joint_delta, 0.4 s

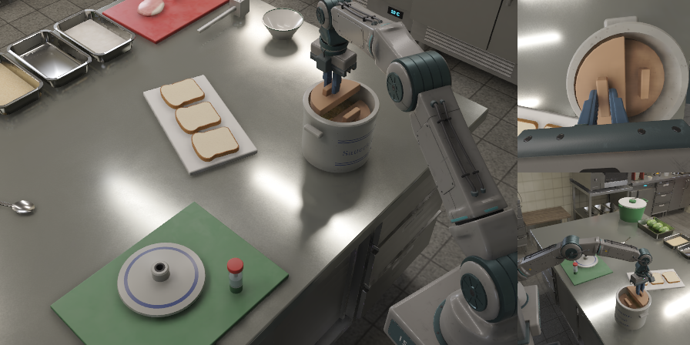R joints 101 56 -2 49 -3 73 -114, -97 -675 201, -8 -2 -100, -21 98 -1, 16. Torso joints 592. Base. Camera 727 280 1159, -37 -59 -71, -85 53 0

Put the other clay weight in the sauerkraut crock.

R499518500538499444504484 B500500500
